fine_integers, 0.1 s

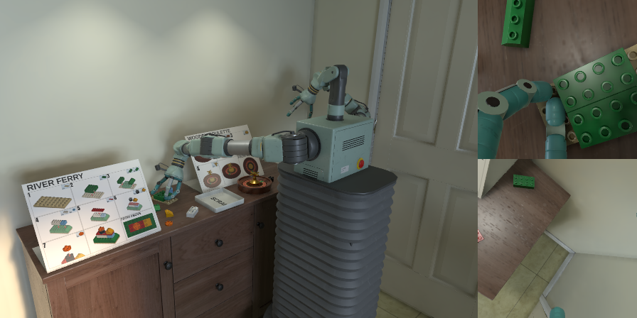R 529 -377 342, 57 11 -82, 18 -98 0, 142, tips 0 -82 147, 71 41 147, -71 41 147. L 620 418 26, -16 52 -84, 95 31 1, 58, tips 0 89 143, 12 -7 147, -6 -5 146. Base. Camera -763 1183 728, 71 -63 -32, -66 -75 1
52881,-37747,34246,-29298,-2602,-9273,14210,0,-8181,14667,7063,4077,14674,-7066,4079,14673,61957,41795,2612,-15516,-21358,-4677,5778,0,8891,14328,1213,-694,14654,-575,-526,14576,0,0,0

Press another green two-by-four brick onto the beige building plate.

52860,-37722,34278,-29306,-2606,-9284,11888,0,-7985,14667,5129,2958,15230,-5132,2959,15228,61780,41851,2240,-15505,-21329,-4643,6749,0,8940,14330,1222,-643,14652,-1480,-1725,15073,2,-4,5
